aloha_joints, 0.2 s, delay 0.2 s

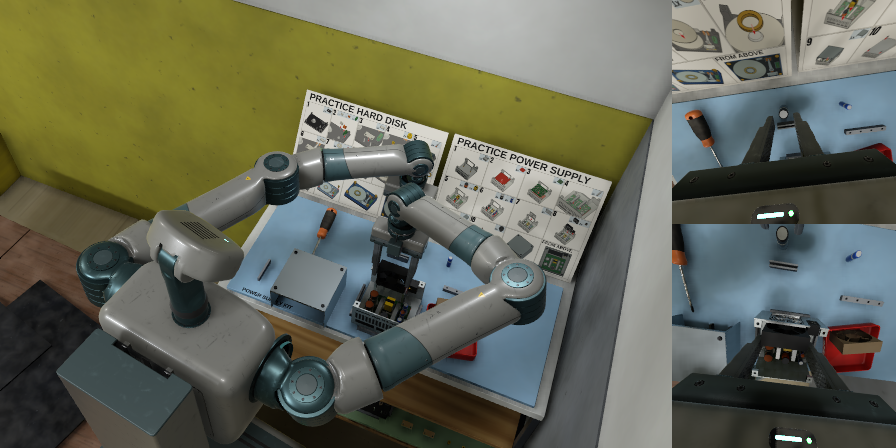R joints 105 39 -108 111 102 -80 62, 543 -191 127, -8 -1 -100, 13 -99 0, 77. L joints 89 -14 -88 39 87 -90 60, 717 -139 105, 0 0 -100, 14 -99 0, 36. Torso joints 659. Base. Camera -365 -507 1496, 55 29 -78, 51 -86 4
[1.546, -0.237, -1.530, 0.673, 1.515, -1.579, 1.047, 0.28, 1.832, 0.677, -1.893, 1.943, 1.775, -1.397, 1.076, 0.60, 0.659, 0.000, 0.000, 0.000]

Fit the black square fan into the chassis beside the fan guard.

[1.546, -0.237, -1.530, 0.673, 1.515, -1.579, 1.047, 0.28, 1.813, 0.677, -1.899, 1.942, 1.754, -1.383, 1.078, 0.54, 0.659, 0.000, 0.000, 0.000]
